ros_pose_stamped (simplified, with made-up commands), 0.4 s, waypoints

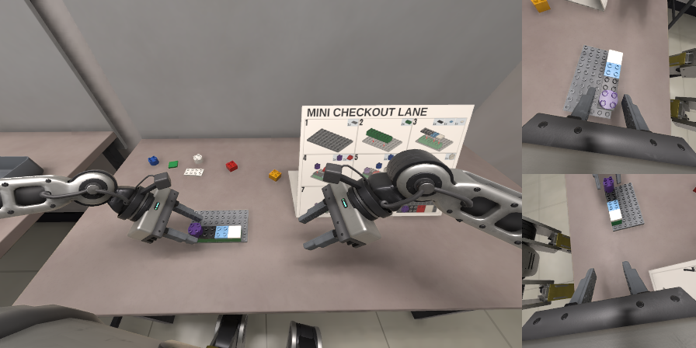R 307 -50 106, -12 58 -81, 98 21 0, 48. L 292 214 53, 13 -63 -77, -98 -20 0, 48. Base. Camera 119 15 457, 68 13 -72, 19 -98 0
right_pose: {position: {x: 0.3070, y: -0.0502, z: 0.1060}, orientation: {x: -0.600, y: -0.738, z: -0.194, w: 0.242}}
right_gripper: {position: 0.0480}
left_pose: {position: {x: 0.2918, y: 0.2140, z: 0.0529}, orientation: {x: 0.729, y: -0.594, z: 0.264, w: 0.216}}
left_gripper: {position: 0.0481}
base: {forward: 0.0000, left: 0.0000, turn_left: 0.000}

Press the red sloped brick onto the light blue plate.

right_pose: {position: {x: 0.3067, y: -0.0500, z: 0.1056}, orientation: {x: -0.600, y: -0.738, z: -0.194, w: 0.242}}
left_pose: {position: {x: 0.2953, y: 0.2216, z: 0.0795}, orientation: {x: 0.729, y: -0.594, z: 0.264, w: 0.216}}
